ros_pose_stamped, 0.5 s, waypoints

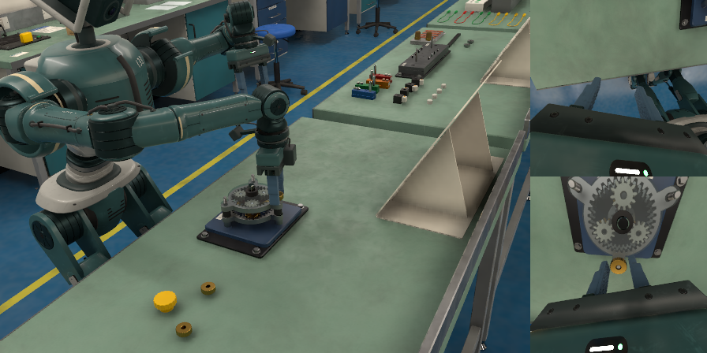R 526 -4 94, 2 0 -100, -31 95 -1, 35. L 272 326 186, 19 -8 -98, -36 -93 1, 61. Base. Camera 1059 -863 669, -48 74 -46, 85 52 -6
right_pose: {position: {x: 0.5258, y: -0.0036, z: 0.0938}, orientation: {x: -0.155, y: 0.988, z: -0.002, w: 0.008}}
right_gripper: {position: 0.0346}
left_pose: {position: {x: 0.2718, y: 0.3264, z: 0.1863}, orientation: {x: 0.978, y: -0.180, z: 0.102, w: 0.021}}
left_gripper: {position: 0.0613}
base: {forward: 0.0000, left: 0.0000, turn_left: 0.000}

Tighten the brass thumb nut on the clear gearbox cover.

right_pose: {position: {x: 0.5257, y: -0.0038, z: 0.0938}, orientation: {x: -0.345, y: 0.939, z: -0.004, w: 0.005}}
right_gripper: {position: 0.0155}
left_pose: {position: {x: 0.2719, y: 0.3265, z: 0.1862}, orientation: {x: 0.978, y: -0.181, z: 0.102, w: 0.021}}
base: {forward: 0.0001, left: 0.0000, turn_left: 0.000}
